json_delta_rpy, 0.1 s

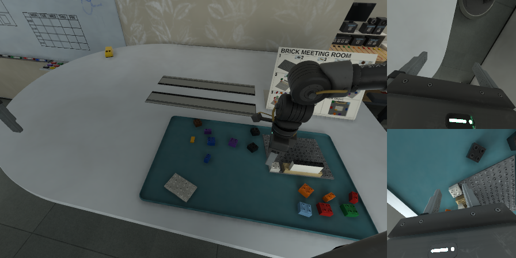R 428 -375 80, 0 0 -100, 79 -61 0, 50. L 449 319 307, 0 0 -100, -90 43 0, 110. Base. Camera 129 -21 580, 69 -18 -70, -25 -97 0

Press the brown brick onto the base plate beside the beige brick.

{"right": {"position": {"x": 5.0, "y": 9.1, "z": 2.0}, "rotation": {"roll": 0.1, "pitch": 0.2, "yaw": -3.7}}}
